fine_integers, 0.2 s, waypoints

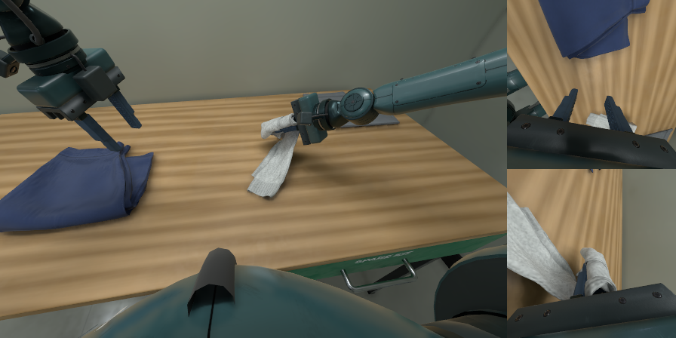R 552 -152 887, 58 60 -55, 48 29 83, 3. L 434 180 986, 10 -15 -98, 90 -41 15, 50. Base. Head -9 46. Camera 109 -12 1191, 69 -11 -72, -15 -99 0
55178,-15208,88746,11253,22703,13022,330,43431,17950,98573,24961,15971,-7,5041,0,0,0,-1516,7986

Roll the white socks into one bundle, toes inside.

55469,-15504,88737,13165,22111,13628,52,43412,17934,98595,24961,15971,-5,5041,0,-6,-1,-1508,7960
